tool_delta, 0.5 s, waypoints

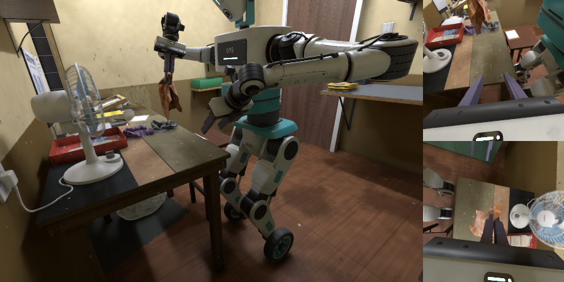R -191 73 900, -10 90 -42, -84 -30 -44, 5. L -9 225 672, -40 66 63, 85 0 53, 60. Base. Camera 1134, -2 38 93, 100 6 0

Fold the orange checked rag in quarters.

R500500500500500499499 L552506547500536501500 B499500500
